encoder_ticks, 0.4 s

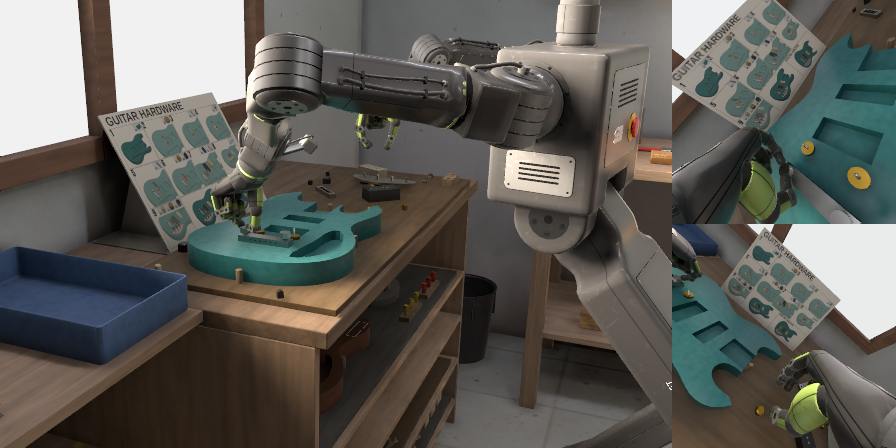R joints 89 56 -82 119 66 -71 49, 483 -177 185, 0 1 -100, 96 29 0, 27, tips 15 26 124, 24 68 125, 6 68 125, -10 40 66, -21 39 60. L joints 107 49 -128 104 62 -36 55, 537 218 72, 0 1 -100, -96 29 1, 6, tips 18 -32 106, 19 -61 108, 6 -45 62, -10 -43 56, -22 -42 51. Torso joints 369. Base. Camera -334 1240 496, 52 -80 -29, -84 -55 1
3057,2687,1120,3398,2796,1241,2608,27,15,26,124,24,68,125,6,68,125,-10,40,66,-21,39,60,3261,2606,596,3226,2753,1635,2674,6,18,-32,106,19,-61,108,6,-45,62,-10,-43,56,-22,-42,51,369,0,0,2048

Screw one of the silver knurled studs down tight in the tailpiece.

3050,2686,1131,3399,2796,1235,2606,27,15,26,124,24,68,125,6,68,125,-10,40,65,-21,39,60,3220,2630,644,3135,3141,1714,2048,0,18,-39,103,19,-53,104,7,-45,63,-10,-43,56,-21,-41,52,368,0,0,2048
